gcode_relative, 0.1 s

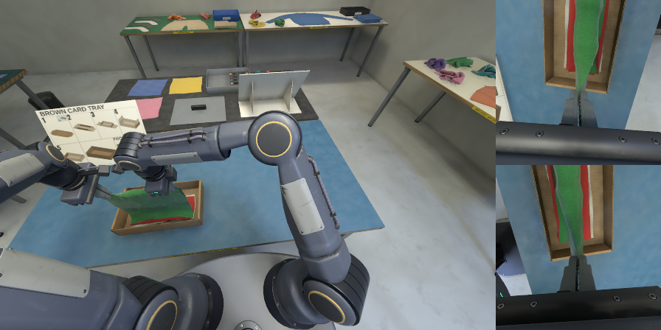R 388 209 221, 17 0 -99, 99 0 17, 2. L 388 417 220, 18 0 -98, -98 0 -18, 2. Base. Camera 47 -8 736, 62 -8 -78, -13 -99 0

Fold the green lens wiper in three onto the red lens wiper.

T1 G91 G1 X4.5 Y-0.2 Z-4.9 A0.0 B0.0 C0.0 S0.0
T2 G91 G1 X4.6 Y0.4 Z-4.7 A0.0 B0.0 C0.0 S5.2
